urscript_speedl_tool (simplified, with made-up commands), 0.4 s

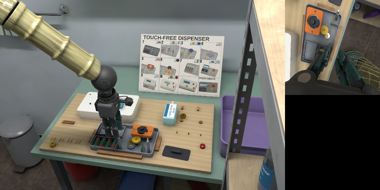R -166 713 762, 0 100 0, -25 0 -97, 29. Base. Camera 866, -5 59 80, 100 8 0

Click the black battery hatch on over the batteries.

speedl(in_tool([0.267, -0.051, 0.008, 0.02, 0.00, 0.08]), a=5)
rq_move(189)
set_base([0.000, 0.000, 0.000])
